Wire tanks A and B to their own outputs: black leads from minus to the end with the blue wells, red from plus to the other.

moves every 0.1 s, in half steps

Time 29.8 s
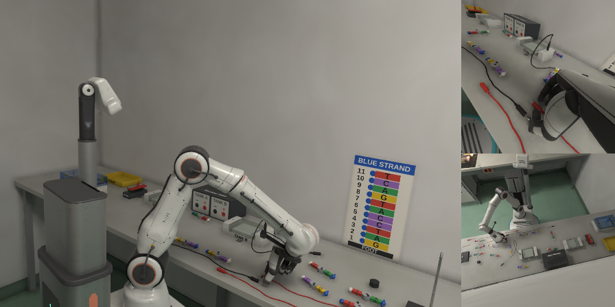C512 R543681548465593508522500598012t525543654i525591657m508561605r486557594l470555585e476567509

R500506500
hold
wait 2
R499500498
R499504498
R500508500
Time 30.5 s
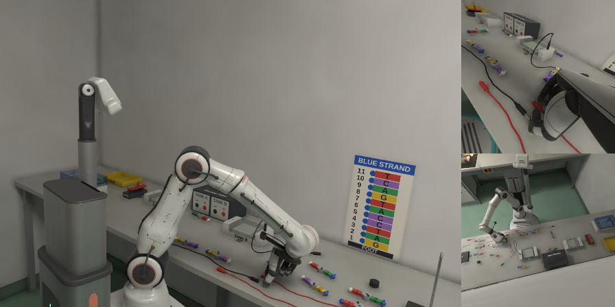C512 R543682548465593508522500598012t525543654i525591657m508561605r486557594l470555585e476568509

R498510501500498500500
R498510501
R499508498
R499498498
hold
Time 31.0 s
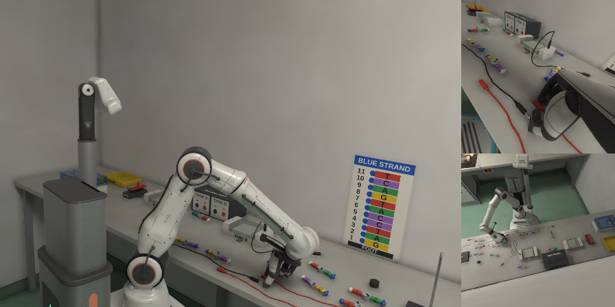C512 R543683548465593508521500598012t525543654i525591656m508561605r486557594l470555585e477568509

Ri499500500
hold
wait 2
Rt499503500i500496500
Rt500505500i501495500
Rt500504500
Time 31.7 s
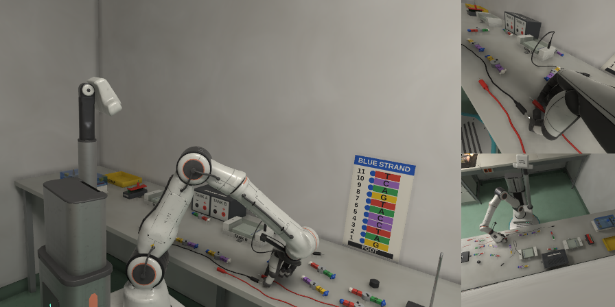C512 R543683548465593508521500598007t524547654i525588657m508561604r486557594l470555585e477568509

Rt500503500i501495500m500501501
Rt500502500i500495500
Rt500502500i500495500
Rt500503500i500495500
R500500500t500503500i501495500
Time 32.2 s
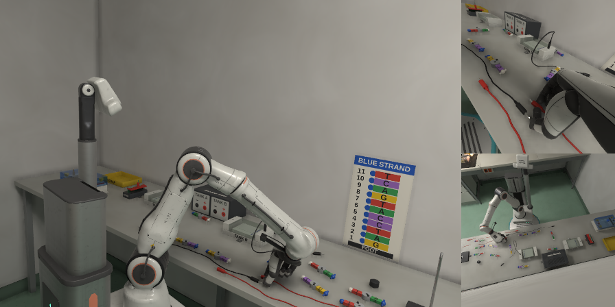C512 R543683548465593508521500598001t524549655i526582657m509562605r486557594l470555585e477568509

R500502500t500499500i500499499
Rt501504498i501495497m500500498r500500498l500501498
Rt501509496i501491495m500500495r500500496l501500496
R497500500t501511495i502489494r500500496l501501496
Rm500500495r500500496l501501496
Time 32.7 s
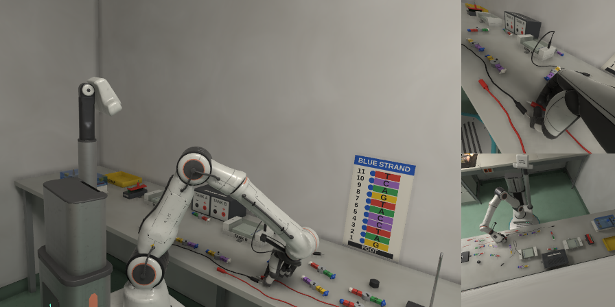C512 R543683548465593507521500598000t524552653i526578655m509562601r486557590l470556581e478568509

Rt502512495i502490495m500500496r500500496l501501496
R500500500t501509497i501492497m500500496r500500496
Rt501505499i500495499m500500496r500501496l500501497
R499502498t501504499i500496498m500500496r499501496l500501497
Rt501506498i501495497m500500496r499501496l500501497
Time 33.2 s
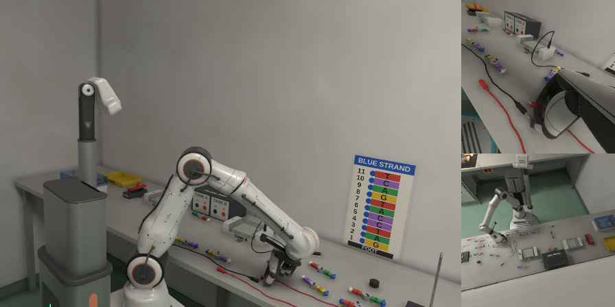C512 R543683548465593508521500598000t524552654i526579656m509562594r486558583l470558575e478568509

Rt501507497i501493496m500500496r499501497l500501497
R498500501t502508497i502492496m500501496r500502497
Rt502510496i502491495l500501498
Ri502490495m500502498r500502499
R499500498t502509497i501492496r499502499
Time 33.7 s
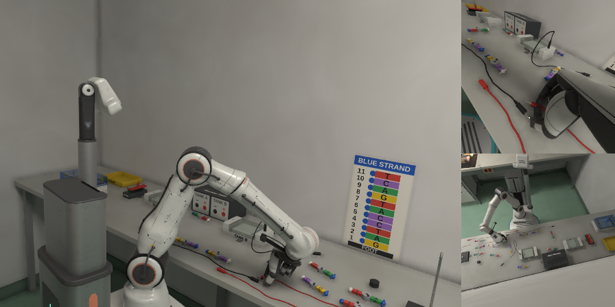C512 R543683548465593508521500598000t524552653i526579656m509564589r486560580l469559572e477568509

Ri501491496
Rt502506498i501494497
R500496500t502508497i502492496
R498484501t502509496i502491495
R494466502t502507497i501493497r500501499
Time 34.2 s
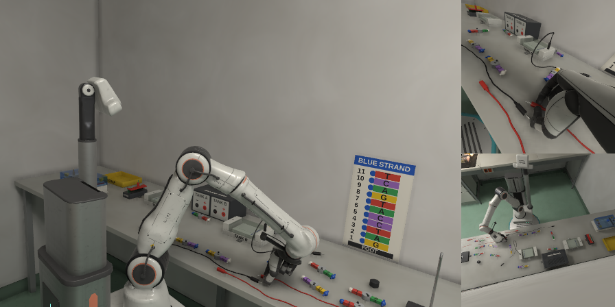C512 R543681548465593508521500598000t524552654i527579656m509564589r485561580l469559572e477568509

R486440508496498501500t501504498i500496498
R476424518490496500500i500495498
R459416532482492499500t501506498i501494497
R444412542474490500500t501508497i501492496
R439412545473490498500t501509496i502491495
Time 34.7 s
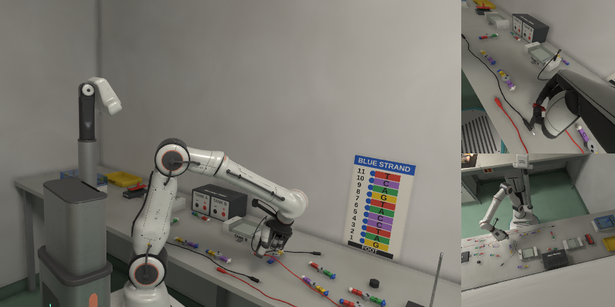C512 R533660555466594490515515598000t525552654i526579657m509564589r486561579l469559572e460563511

R440412547474490495500t501510495i502490494
R442410546474492493500t501511495i502489494
R442410546474494490500
R443410547477496487500t501512495i502487493
R444412549482498484500
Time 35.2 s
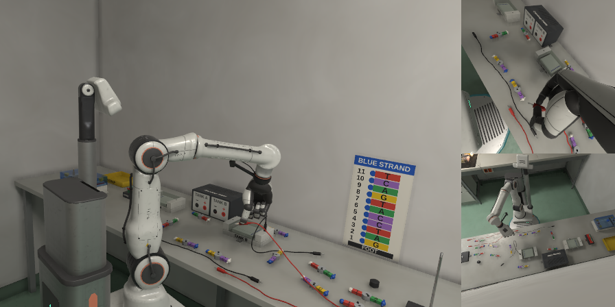C512 R518635566478592466513537592000t525552654i526579657m509564589r486561579l469559572e443562508

R444410549485502481500
R447412546488502479500
R449412548493500475500
R449416545498498471500
R454420541503496468500
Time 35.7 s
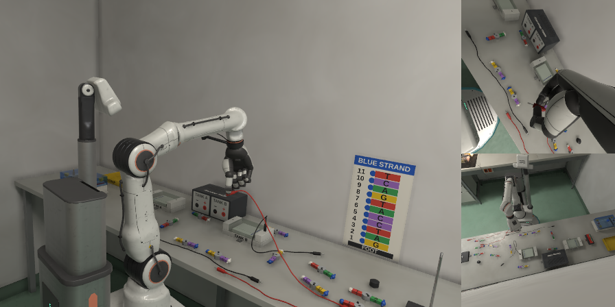C512 R507614577499591459522540589000t525552654i526579657m509564589r486561579l469559572e436563500

R455418543509496465500
R452416545513496467500
R453418547515496468500
R456420557518496471500
R462430568517498474500
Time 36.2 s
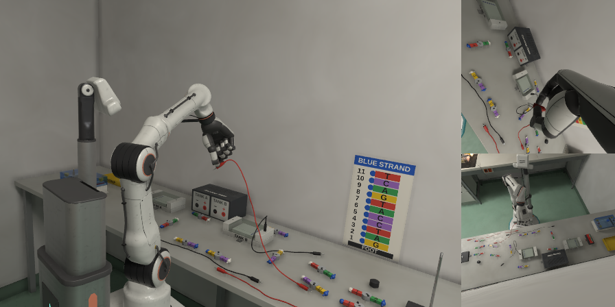C512 R495589594533590471530519593000t525552654i526579657m509564589r486561579l469559572e437564490

R476450582516500475500
R485472595514502476500
R504502599509502475500
R518530600504500469500
R529552596500500467500
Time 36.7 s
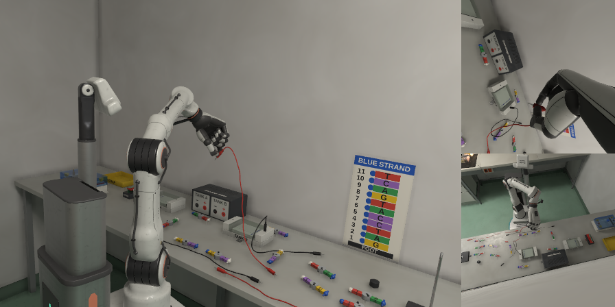C512 R495586621555580478534502594000t525552654i526579657m509564589r486561579l469559572e444562502

R534568585500500467500
R537580573498498468500
R536590566495494468500
R537596554495490471500
R537602544493488472500
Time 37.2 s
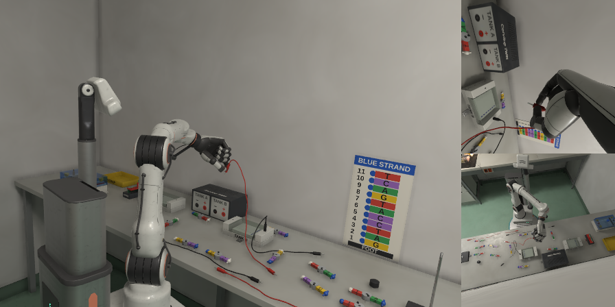C512 R505607640576561478530497595000t525552654i526579657m509564589r486561579l469559572e445562517

R537604534493488475500
R537612532493484478500
R538608526494482482500
R536604520493484488500
R528578513494486492500
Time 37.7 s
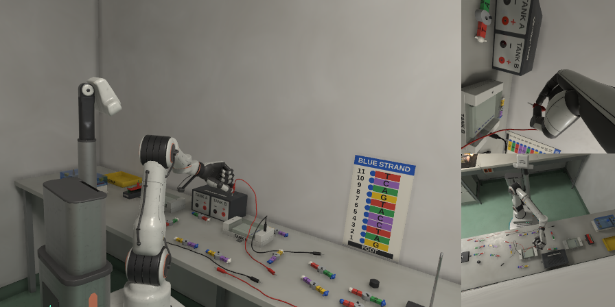C512 R514634649588545486516499599000t525552654i526579657m509564589r486561579l469559572e446564527

R522554506496490495500
R514528499
Rt501509496i502489494
Rt501508497i502490495
Rt500504498i501493496
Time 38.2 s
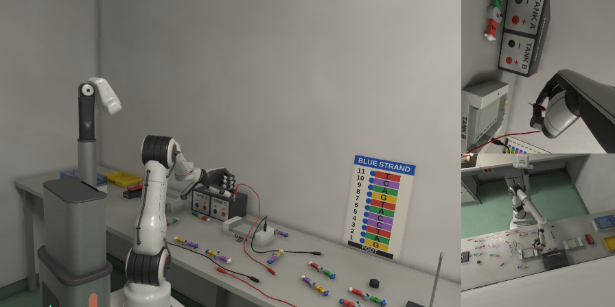C512 R516639650589544488513500599000t525552654i526579657m509564589r486561579l469559572e447564530

hold
Rt500505498
R503498495
R505498493
hold
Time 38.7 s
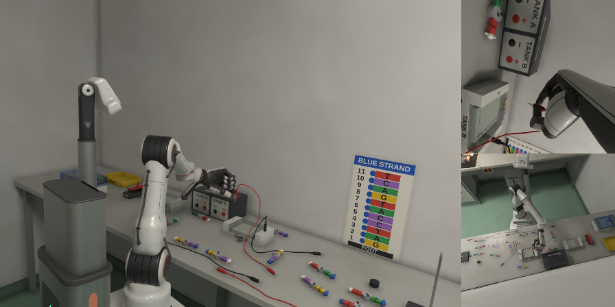C512 R517639650589544488513500599000t525552654i526579657m509564589r486561579l469559572e447564530

hold
hold
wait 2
R502516499
R502534499
R503554500499500498500
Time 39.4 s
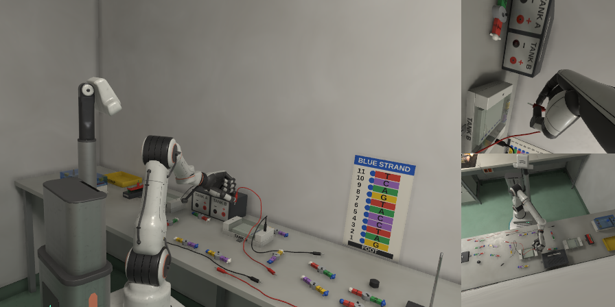C512 R517644650589544488513500599000t525552654i526579657m509564589r486561579l469559572e447565531

R506564501
R506564501
R502554499
R500540497
R500520497
